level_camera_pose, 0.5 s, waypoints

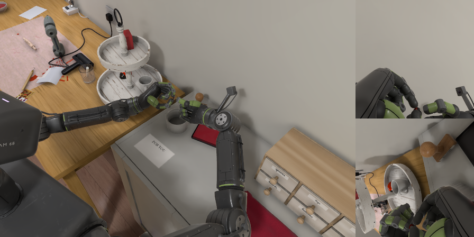R -7 678 662, -91 -13 40, 14 80 59, 0, tips 18 37 106, 19 57 108, 6 43 75, -10 40 66, -21 39 59. L -7 679 668, 93 0 -37, -30 60 -74, 0, tips 17 -35 107, 19 -54 109, 7 -43 67, -10 -41 60, -22 -40 54. Camera 1667, 0 76 65, 100 0 0
R498670416409487540514580559000t500500500i500500500m500500500r500500500l500500500 L498670417593500463470560426000t500500500i500500500m500500500r500500500l500500500

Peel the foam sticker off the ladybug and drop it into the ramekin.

R497670416409487540514580558000t500501499 Lt500497499i501504498
